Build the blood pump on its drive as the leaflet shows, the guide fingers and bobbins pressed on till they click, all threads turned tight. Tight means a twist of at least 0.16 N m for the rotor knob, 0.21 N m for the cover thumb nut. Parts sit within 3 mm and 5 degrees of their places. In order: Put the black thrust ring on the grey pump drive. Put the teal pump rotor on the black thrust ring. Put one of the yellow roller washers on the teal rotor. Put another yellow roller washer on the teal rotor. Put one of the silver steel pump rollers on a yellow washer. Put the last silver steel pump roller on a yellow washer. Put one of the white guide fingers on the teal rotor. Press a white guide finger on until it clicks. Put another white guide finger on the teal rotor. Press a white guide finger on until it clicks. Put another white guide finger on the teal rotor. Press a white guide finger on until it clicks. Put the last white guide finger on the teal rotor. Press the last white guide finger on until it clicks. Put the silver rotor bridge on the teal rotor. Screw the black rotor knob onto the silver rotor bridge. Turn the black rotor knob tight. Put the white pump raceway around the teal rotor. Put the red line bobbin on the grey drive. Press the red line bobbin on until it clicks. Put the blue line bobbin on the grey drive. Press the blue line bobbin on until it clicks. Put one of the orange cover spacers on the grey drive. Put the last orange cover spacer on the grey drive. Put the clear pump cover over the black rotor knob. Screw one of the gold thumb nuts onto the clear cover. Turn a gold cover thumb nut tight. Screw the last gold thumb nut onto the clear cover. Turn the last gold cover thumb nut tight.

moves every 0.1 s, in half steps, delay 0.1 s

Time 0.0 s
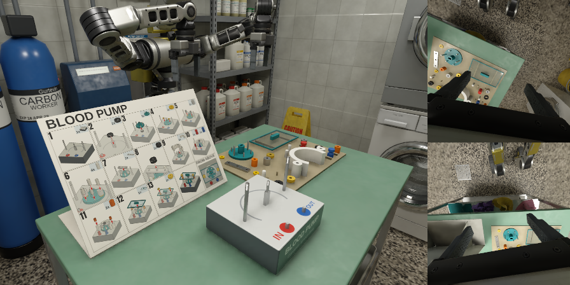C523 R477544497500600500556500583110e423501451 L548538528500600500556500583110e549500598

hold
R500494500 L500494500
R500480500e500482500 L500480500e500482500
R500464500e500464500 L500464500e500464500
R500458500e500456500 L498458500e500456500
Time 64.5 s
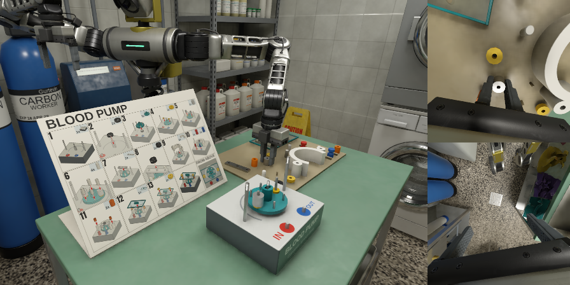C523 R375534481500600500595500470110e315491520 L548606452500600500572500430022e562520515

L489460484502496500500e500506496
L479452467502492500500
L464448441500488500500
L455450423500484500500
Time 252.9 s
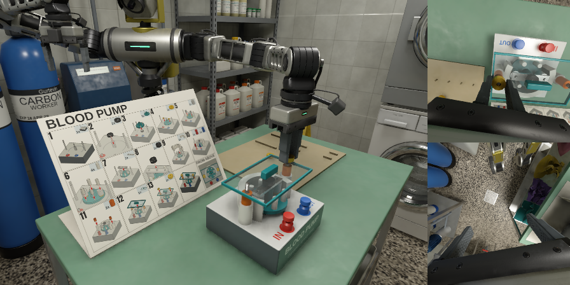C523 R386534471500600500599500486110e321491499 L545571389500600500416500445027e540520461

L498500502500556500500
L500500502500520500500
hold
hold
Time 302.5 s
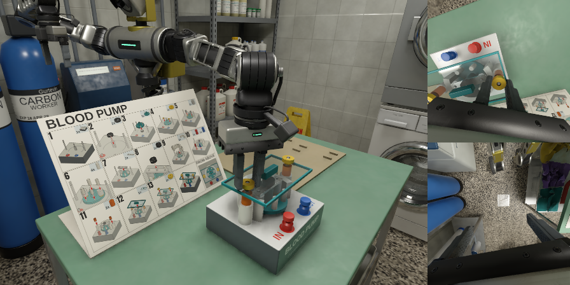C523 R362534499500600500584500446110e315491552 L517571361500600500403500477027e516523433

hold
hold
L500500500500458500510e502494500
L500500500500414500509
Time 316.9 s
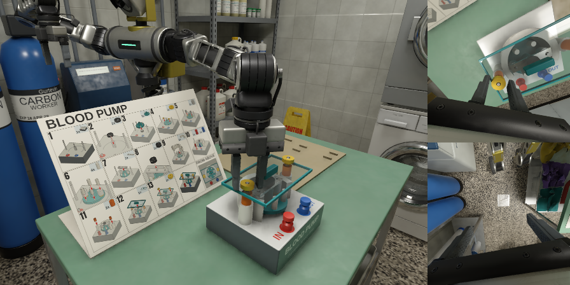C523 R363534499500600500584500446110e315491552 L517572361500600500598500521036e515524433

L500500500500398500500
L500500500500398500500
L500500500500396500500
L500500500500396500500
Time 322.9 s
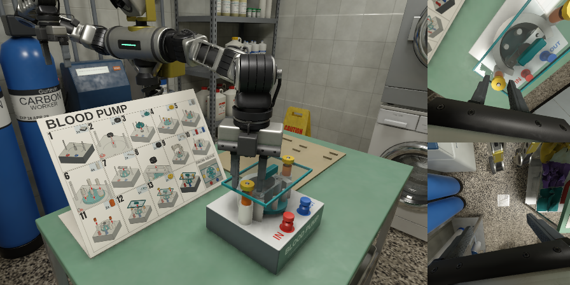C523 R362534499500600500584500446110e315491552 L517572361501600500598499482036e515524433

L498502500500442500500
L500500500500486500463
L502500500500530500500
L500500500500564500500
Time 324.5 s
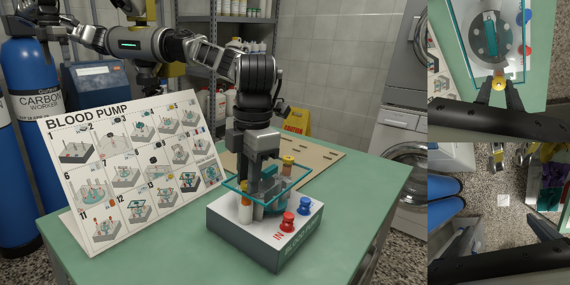C523 R362534499500600500584500446110e315491552 L517572361500600499536499407026e515524433

L500500500500548500500
L500500500500550500500
L500500500500550500500
L500500500500548500500e502492500
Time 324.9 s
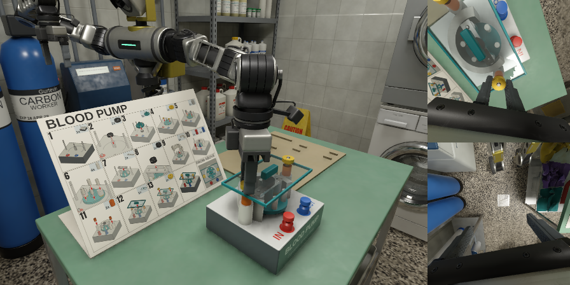C523 R362534499500600500584500446110e315491552 L517572361500600499499499400026e515524433

L500500500500548500500
L500500500500550500500
L500500500500550500500
L500500500500550500500
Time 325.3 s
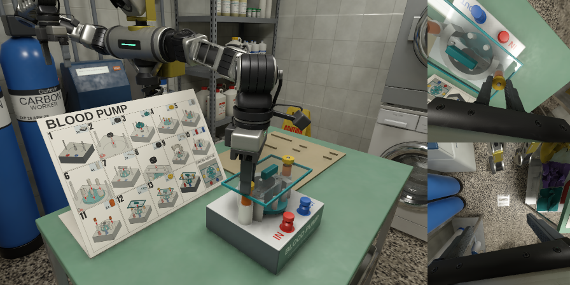C523 R362534499500600500584500446110e315491552 L517572361500600500463500407025e516523433

L500500500500550500500
L500500500500548500500
L500500500500538500500
L500500500500526500500
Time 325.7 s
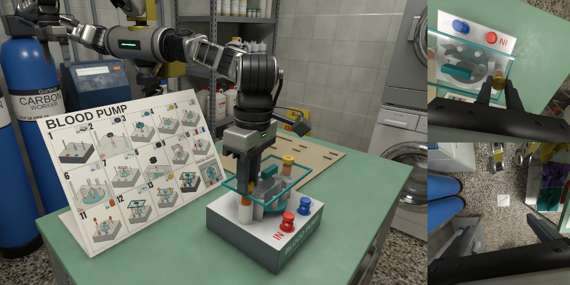C523 R362534499500600500584500446110e315491552 L517572361500600500434500425025e515523433

L500500500500498500500
hold
hold
hold
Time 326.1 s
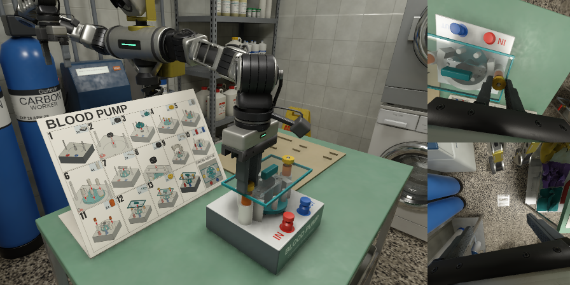C523 R362534499500600500584500446110e315491552 L517572361500600500432500427025e515523433

hold
L500500500500512500500
L500500500500528500500
L500500500500532500500
L500500500500526500500
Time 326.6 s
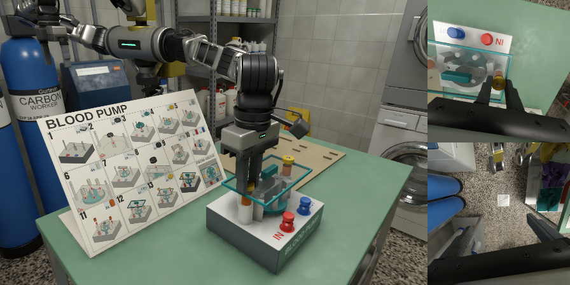C523 R362534499500600500584500446110e315491552 L517572361500600500425500434025e515523433

hold
hold
hold
L500500502500504500510
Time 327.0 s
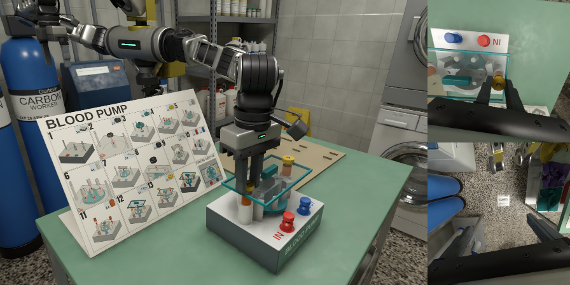C523 R362534499500600500584500446110e315491552 L517572361500600500420500440025e515523433

hold
L500500500
hold
L500490500
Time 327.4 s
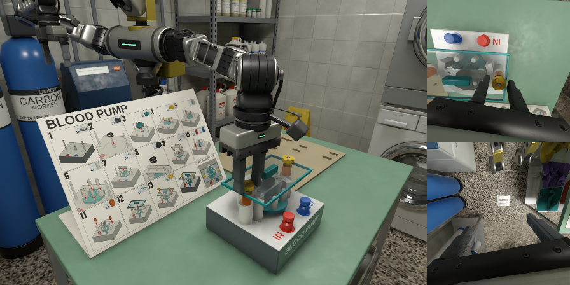C523 R362534499500600500584500446110e315491552 L517572361500600500419500441036e515523433

L500470500
L498456510
L491452526
L488460548
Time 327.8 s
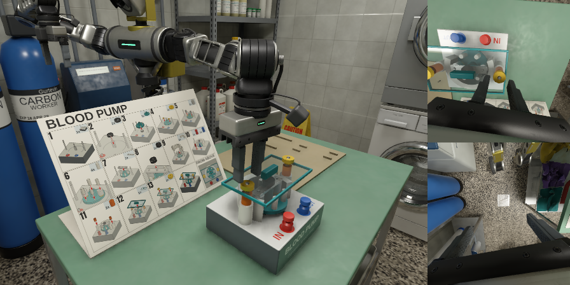C523 R362534499500600500584500446110e315491552 L517565363500600500419500441036e516521433

L482476571
L477488585
L471490595
L469490603
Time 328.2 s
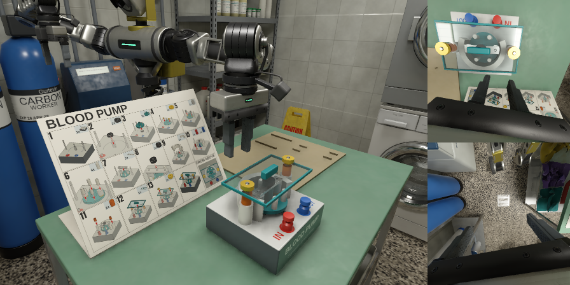C523 R363534499500600500584500446110e315491552 L512560379500600500419500441036e531520445

L469490603
L471490597
L477492583e532474557
L482494565
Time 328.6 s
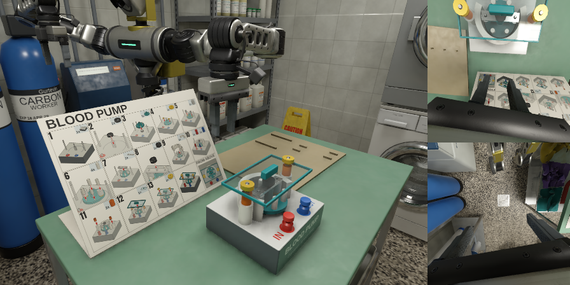C523 R362534499500600500584500446110e315491552 L506558400500600500419500441036e543511460

L489498534
L496500510
hold
hold
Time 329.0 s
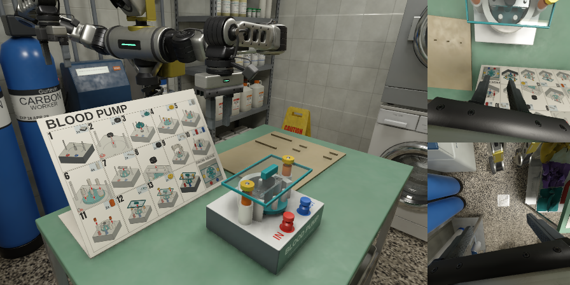C523 R362534499500600500584500446110e315491552 L504557407500600500419500441036e545509466

hold
hold
hold
hold
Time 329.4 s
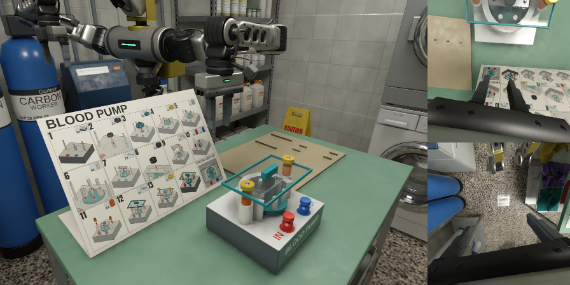C523 R362534499500600500584500446110e315491552 L504557407500600500419500441036e545509466

hold
hold
hold
hold
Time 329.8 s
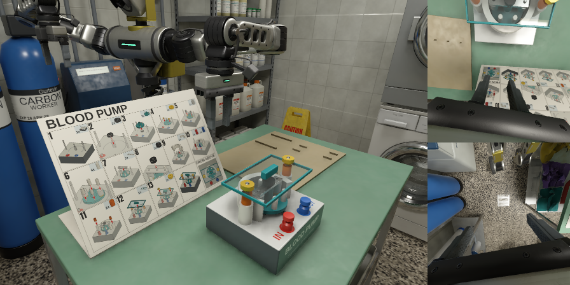C523 R362534499500600500584500446110e315491552 L504557407500600500419500441036e545509466

done
